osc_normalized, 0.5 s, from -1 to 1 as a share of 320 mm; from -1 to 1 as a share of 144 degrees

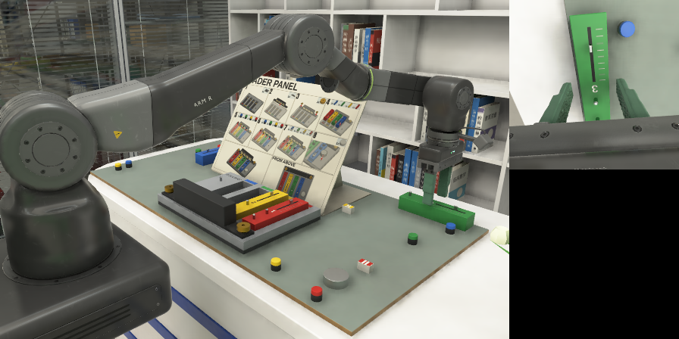R 799 -214 62, -1 0 -100, -100 0 1, 56. Base. Camera -122 -640 465, 63 70 -34, 74 -67 -1

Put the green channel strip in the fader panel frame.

[0.000, -0.009, -0.049, 0.001, 0.001, 0.000, 0.72, 0.000, 0.000, 0.000]
